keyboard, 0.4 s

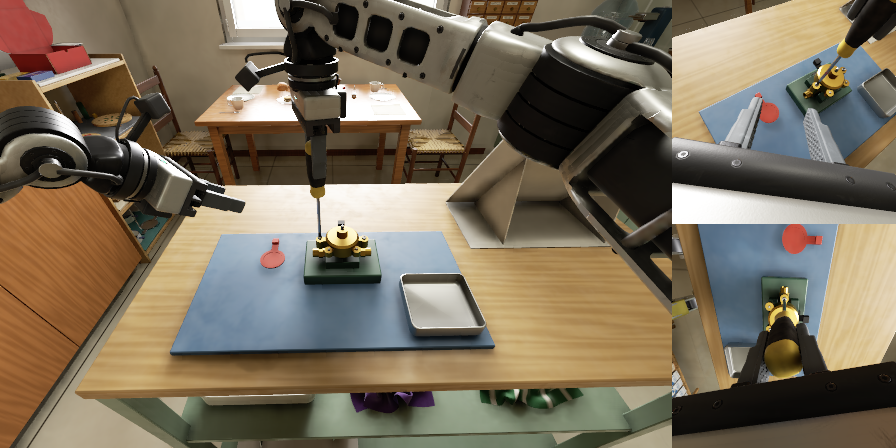R -33 218 407, -1 100 0, -29 0 96, 29. L -177 254 363, 49 67 56, 75 0 -66, 48. Base. Head -6 40. Camera 478, 0 65 76, 100 0 0

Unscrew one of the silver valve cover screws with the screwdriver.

R> q50 x10
